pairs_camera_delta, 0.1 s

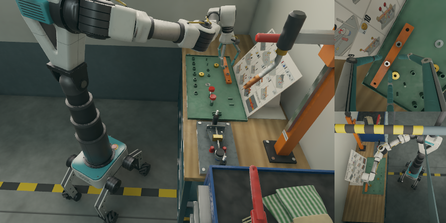R 348 -278 1306, 14 74 66, -99 7 12, 56, tips 0 -34 199, 30 17 199, -30 17 199. Base. Camera 1583, 2 -69 -72

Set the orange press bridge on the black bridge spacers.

position x=+0 y=+3 z=+3 index index_x=+0 index_y=+0 index_z=+0 middle middle_x=+0 middle_y=+0 middle_z=+0 | base forward=+0 left=+0 turn_left=+0.0
